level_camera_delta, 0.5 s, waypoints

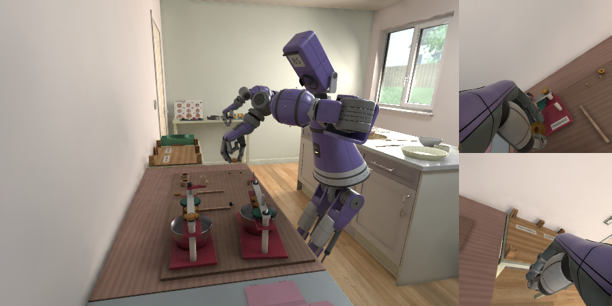R -7 268 1628, 0 100 0, -96 0 29, 0, tips 15 42 124, 23 51 126, 6 51 125, -10 41 60. L 14 270 871, 0 100 0, 97 0 23, 18, tips 14 -26 125, 24 -57 125, 7 -60 125, -10 -43 56. Base. Camera 542, 0 28 96, 100 0 0

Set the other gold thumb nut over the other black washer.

R501500500500500500500t500504499i499498499m500498500r500500500 L501500501500500500485t503486497i498506498m500507497r500501500 B517539606
